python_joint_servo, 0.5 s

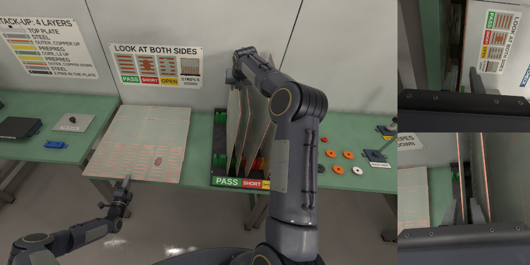R joints 7 50 2 45 -31 54 19, 736 -363 422, 48 -17 -86, -33 -94 0, 24. L joints 49 104 25 65 -77 -58 -107, 620 205 46, 94 -33 0, 0 0 100, 22. Torso joints 592. Base. Head -14 47. Camera 51 -19 925, 66 -16 -73, -24 -97 0
right.servo_j([0.124, 0.875, 0.028, 0.793, -0.543, 0.935, 0.337])
right.gripper.move(0.024)
left.servo_j([0.855, 1.823, 0.444, 1.136, -1.341, -1.011, -1.861])
left.gripper.move(0.022)
torso.move(0.592)
base.move(0.000, 0.000, 0.000)
head.move(-0.242, 0.819)

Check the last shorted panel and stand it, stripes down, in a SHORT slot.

right.servo_j([0.109, 0.841, 0.027, 0.798, -0.540, 0.971, 0.335])
left.servo_j([0.795, 1.848, 0.461, 1.047, -1.328, -0.982, -1.818])
head.move(-0.241, 0.818)
